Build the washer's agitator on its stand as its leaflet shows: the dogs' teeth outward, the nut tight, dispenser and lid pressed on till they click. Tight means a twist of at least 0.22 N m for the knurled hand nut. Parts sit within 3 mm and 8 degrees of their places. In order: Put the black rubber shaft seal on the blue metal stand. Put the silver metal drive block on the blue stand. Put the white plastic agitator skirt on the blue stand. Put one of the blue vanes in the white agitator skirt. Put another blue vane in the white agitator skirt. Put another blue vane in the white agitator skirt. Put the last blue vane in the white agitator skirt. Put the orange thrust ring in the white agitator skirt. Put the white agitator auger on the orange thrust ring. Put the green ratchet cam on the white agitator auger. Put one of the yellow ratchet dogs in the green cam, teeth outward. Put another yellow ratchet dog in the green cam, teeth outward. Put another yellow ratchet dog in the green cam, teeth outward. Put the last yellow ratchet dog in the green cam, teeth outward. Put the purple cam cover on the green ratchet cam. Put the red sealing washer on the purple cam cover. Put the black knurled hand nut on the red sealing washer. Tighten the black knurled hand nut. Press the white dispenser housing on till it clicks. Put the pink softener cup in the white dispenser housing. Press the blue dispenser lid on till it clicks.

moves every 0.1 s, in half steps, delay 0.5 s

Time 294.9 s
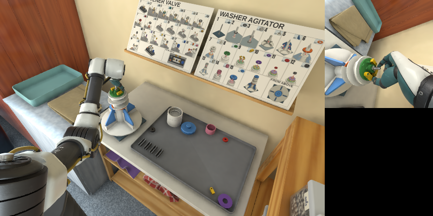C543 R449636440528591531429498570021t515521624i515570625m507544567r490541560l478540554e439615337

R501498498t500496500i500504500r500500502
R518508489500502500500i500504500
R538520481499504502500t500497500r500499501
R562532468495506505500r500499501l501499501
R576540458495506505500
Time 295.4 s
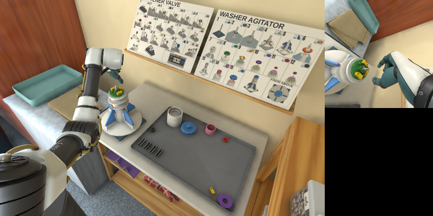C543 R448626440528591531429498570021t515521624i515571625m507544573r490541563l478540557e439612339

R580546451495508505500
R577546448495508505500
R572546445493508506500
R571546443493508506500
R570546439495510505500
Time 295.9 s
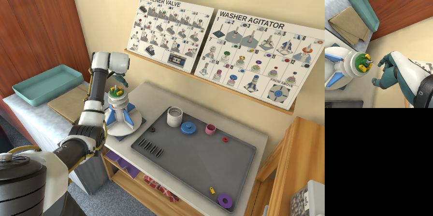C543 R456630436527592529431498572027t515518624i515576625m507543574r490541566l478540559e445616337

R570544437495510505500
R567544436495508505500
R565544436495508505500
R566546432493508506500
R566542432495508505500
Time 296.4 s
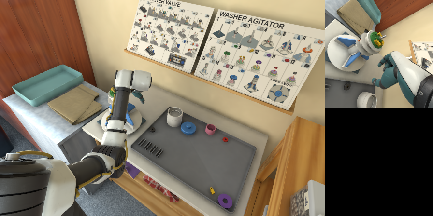C543 R477644422524595522437498577027t515518624i515576625m507543574r490540566l479539559e462626324

R564542430495508505500
R563542428495510505500
R563542428496510507500
R561540429496508507500
R563540427495508505500
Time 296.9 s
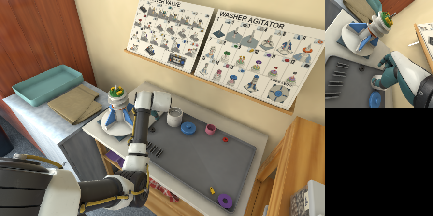C543 R496657405520597516443498582027t515518624i515576625m507543574r490540566l479539559e481630305

R563540428495508505500
R565538426496508507500
R563536427498508507500
R563536427498510507500
R565534426496510507500
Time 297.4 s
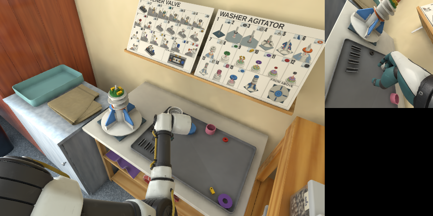C543 R513669386516598510450499587027t515518624i515576625m507543574r490540566l479539559e499625284

R566532425495508505500
R565528426495508505500
R566526425496508507500
R569520429498508507500
R569514433498508507500
